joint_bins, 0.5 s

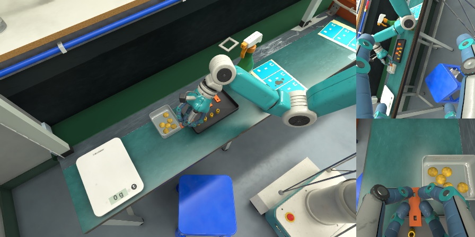R joints 21 16 48 98 24 -94 98, 474 -559 76, 63 2 -78, -54 -70 -46, 17, tips 0 -14 121, 13 0 122, 0 16 123, -20 0 123. L joints 54 35 -26 97 -65 87 -156, 402 61 295, -38 -80 -47, -82 53 -23, 126, tips 0 73 123, 73 0 123, 0 -73 123, -73 0 123. Torso joints 407. Camera 631 -283 683, -21 -43 -88, -85 53 -6

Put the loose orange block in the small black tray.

128 115 136 146 79 138 177 4 128 128 128 128 128 128 128 128 128 128 128 128 128 128 128 128 128 128 128 255 128 128 128 128 128 128 128 128 128 128 128 128 128
